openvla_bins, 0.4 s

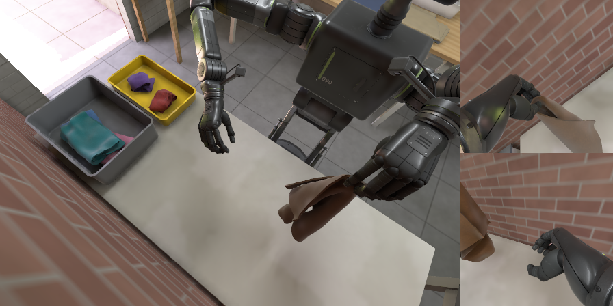R -5 -26 666, 42 79 44, -45 61 -66, 34, tips 15 22 124, 21 71 125, 4 71 125, -13 72 122, -27 74 109. L 236 53 415, -31 61 73, 64 -44 63, 0, tips 15 -45 122, 23 -58 126, 3 -56 124, -12 -51 122, -27 -52 109. Base. Camera 892, 7 -42 -90

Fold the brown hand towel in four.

144 129 129 119 87 124 84 128 129 128 127 127 128 128 127 128 128 128 128 128 127 128 127 128 128 126 140 154 0 128 128 128 128 128 128 128 128 128 128 128 128 128 128 128 128 128 128
